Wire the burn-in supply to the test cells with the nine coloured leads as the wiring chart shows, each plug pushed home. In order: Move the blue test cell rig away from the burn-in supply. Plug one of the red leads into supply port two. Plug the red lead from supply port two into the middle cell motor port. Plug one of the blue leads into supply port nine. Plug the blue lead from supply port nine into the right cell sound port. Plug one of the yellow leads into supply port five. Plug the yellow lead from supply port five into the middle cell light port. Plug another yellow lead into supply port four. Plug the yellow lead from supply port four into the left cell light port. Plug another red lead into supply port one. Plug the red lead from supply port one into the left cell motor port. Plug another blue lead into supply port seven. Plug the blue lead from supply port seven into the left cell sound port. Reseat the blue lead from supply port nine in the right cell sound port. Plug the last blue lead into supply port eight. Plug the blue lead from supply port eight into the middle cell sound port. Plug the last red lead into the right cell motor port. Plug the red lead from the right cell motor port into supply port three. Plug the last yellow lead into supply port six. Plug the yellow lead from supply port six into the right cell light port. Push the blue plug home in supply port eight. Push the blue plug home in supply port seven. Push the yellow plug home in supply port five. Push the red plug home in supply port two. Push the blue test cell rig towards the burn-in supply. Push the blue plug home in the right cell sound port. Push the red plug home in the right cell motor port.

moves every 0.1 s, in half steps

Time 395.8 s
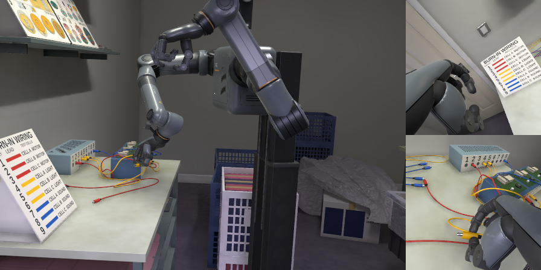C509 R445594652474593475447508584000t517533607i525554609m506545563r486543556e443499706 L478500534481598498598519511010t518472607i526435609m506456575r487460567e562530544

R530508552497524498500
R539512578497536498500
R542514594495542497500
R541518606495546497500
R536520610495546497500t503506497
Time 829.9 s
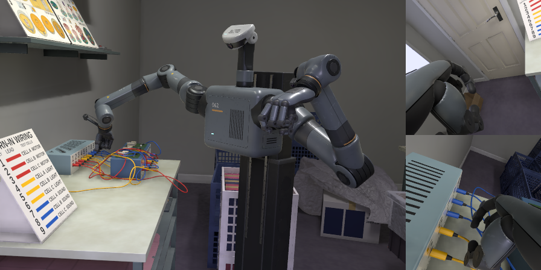C509 R380603755471595495521511597011t516527607i526566609m506544571r487540565e462508750 L549538516484598489580519557010t518472607i526435609m506456575r487460567e618568564

hold
Rm500500502 L500500500
R500500500
hold
R500492500e500492500 L502494501e500494500
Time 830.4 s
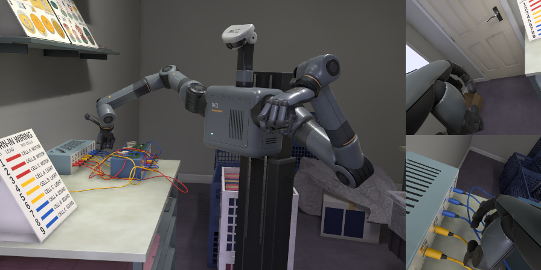C509 R381602755471596495521511597011t517527607i526565609m506544575r487540566e463509751 L549538516484598489580519557010t518472607i526435609m506456575r487460567e618568564

R500482500e500480500 L500482500e500482500
R500470500e500468500 L500468500e500468500
R500458500e502460501 L500458500e501458498
R500448500e506458502 L502448501e499452494
R500452500e503458502 L502452501e498456496
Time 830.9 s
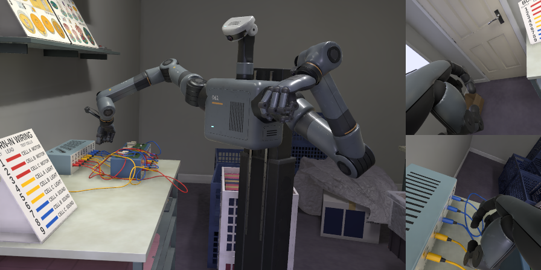C509 R381593755471596495521511597011t517527607i526565609m506544575r487540566e464501751 L549528516484598489580519557010t518472607i526435609m506456575r487460567e618559563

R500456500e502458501 L500456500e498456499
R500456500e500456500 L498456499e501456498
R500460500e500458500 L500458500e500458500
R500460500e500458500 L500458500e500460500
R498456499e500458500 L500458500e500458500
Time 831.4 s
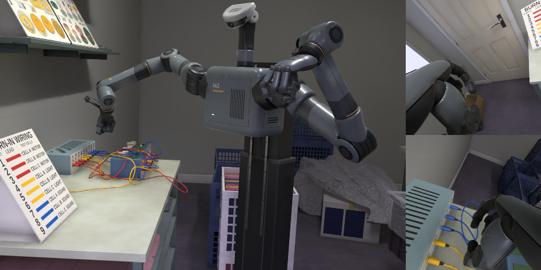C509 R381581755471596495521511597011t517527607i526565609m506544575r487540566e464489751 L549516516484598489580519557010t518472607i526435609m506456575r487460567e617547563

R500460500e500458500 L500460500e502460501
R500460500e500458500 L500460500e502460501
R500460500e500458500 L500460500e500460500
R500462500e500460500 L500462500e499462502
R500462500e500460500 L500462500e501462503
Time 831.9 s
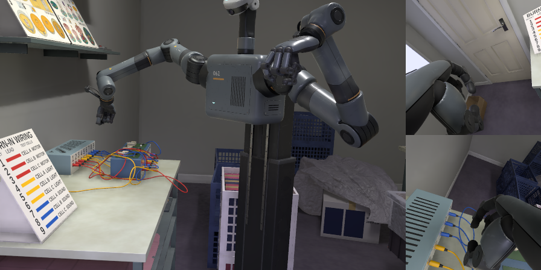C509 R381570755471596495521511597011t517527607i526565609m506544575r487540566e464478751 L549505516484598489580519557010t518472607i526435609m506456575r487460567e617536563

R500466500e497458498 L500466500e501464506
R500478500e495466497 L502478501e502474508
Re497484498 L500492500
R500498500
hold
